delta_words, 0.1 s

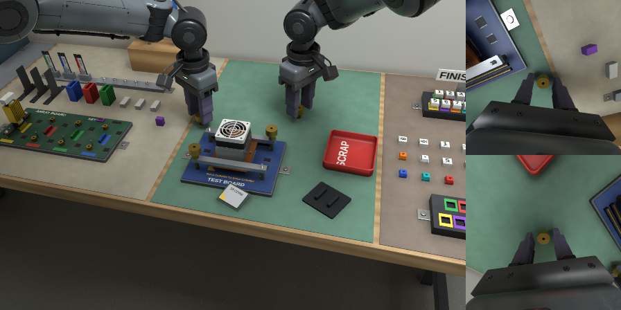R 121 577 792, 0 100 0, -75 0 -66, 38. L -109 577 784, 0 100 0, -65 0 76, 38. Base. Camera 608, -4 67 74, 100 6 0

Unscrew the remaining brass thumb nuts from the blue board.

R left 1 up 13 near 1 cw 2 L up 13 cw 2
